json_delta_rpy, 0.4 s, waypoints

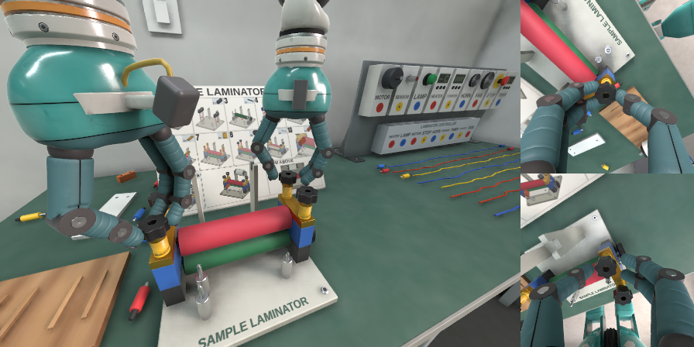R 461 -47 143, 1 1 -100, -8 -100 -1, 35, tips 0 -26 145, 12 25 147, -12 25 147. L 344 116 142, 0 -1 -100, -91 42 0, 18, tips 0 18 145, 12 -18 146, -12 -16 146. Base. Head 0 26. Camera 200 0 267, 90 0 -44, 0 -100 0

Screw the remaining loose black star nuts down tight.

{"right": {"position": {"x": 0.9, "y": -0.1, "z": 0.4}, "rotation": {"roll": 0.5, "pitch": -0.1, "yaw": 9.5}, "thumb": {"thumb_x": 0.0, "thumb_y": 0.1, "thumb_z": 0.0}, "index": {"index_x": 0.0, "index_y": 0.4, "index_z": -0.1}, "middle": {"middle_x": 0.0, "middle_y": 0.0, "middle_z": 0.4}}, "left": {"position": {"x": 0.2, "y": -1.9, "z": 1.3}, "rotation": {"roll": 0.0, "pitch": 0.5, "yaw": -7.5}, "grip": 0.03, "thumb": {"thumb_x": 0.0, "thumb_y": -30.6, "thumb_z": -15.9}, "index": {"index_x": 0.0, "index_y": 24.0, "index_z": -10.0}, "middle": {"middle_x": 0.0, "middle_y": 22.7, "middle_z": -9.9}}, "head": {"pan": -0.1, "tilt": 0.0}}
